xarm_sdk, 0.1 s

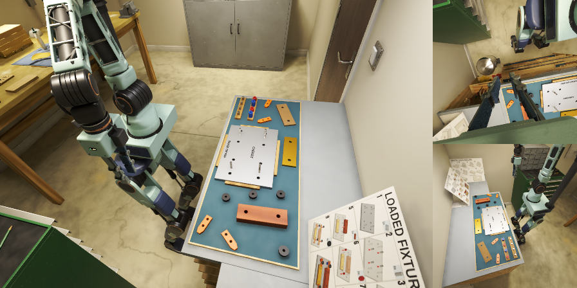R 158 -298 277, 0 0 -100, -6 100 0, 28. Base. Camera 550 -608 786, -23 66 -72, 96 25 -8
arm.set_servo_cartesian([158.4, -297.7, 276.7, 180.0, -0.1, -176.6])
arm.set_gripper_position(169)
base.move(0.0, 0.0, 0.0)

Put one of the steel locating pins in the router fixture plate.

arm.set_servo_cartesian([212.9, -276.4, 266.7, 180.0, -0.1, -170.1])
base.move(0.0, 0.2, 0.0)
